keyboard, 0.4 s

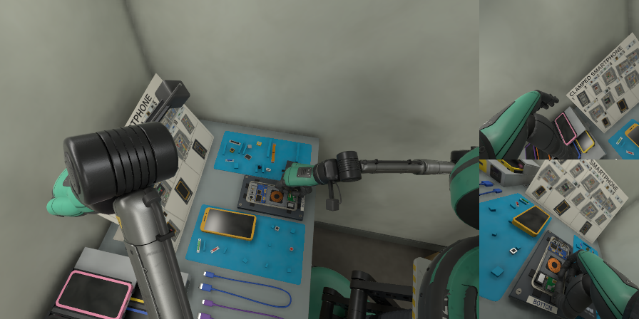R 149 743 362, -5 100 1, -95 -5 31, 0, tips 17 36 105, 19 59 108, 6 43 74, -10 40 66, -21 39 60. L -181 364 161, 0 100 0, 94 0 -35, 96, tips 15 12 123, 21 -106 124, 4 -106 125, -13 -107 122, -28 -104 102. Base. Camera 1617, -1 84 55, 100 1 0

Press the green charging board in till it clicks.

R> f16 w1 thumb 1 -1 1
